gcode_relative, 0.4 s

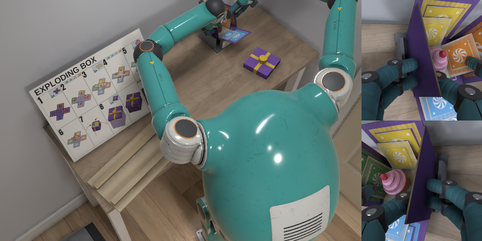R 658 -200 886, 20 45 -87, 41 -84 -34, 3, tips 0 -8 145, 12 13 146, -12 12 144. L 623 -110 886, 44 -24 -87, 16 -93 34, 0, tips 0 5 144, 12 -12 146, -12 -11 144. Base. Camera -392 416 2021, 49 -19 -85, -36 -93 0

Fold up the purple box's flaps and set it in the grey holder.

T1 G91 G1 X-2.2 Y-0.1 Z-6.0 A0.7 B-2.0 C-0.2 S0.0
T2 G91 G1 X-1.4 Y-0.3 Z-6.2 A0.5 B-2.1 C0.3 S0.0
T2 M100 (thumb) 0.0 -1.2 -0.5
T2 M100 (middle) 0.0 -0.7 0.9
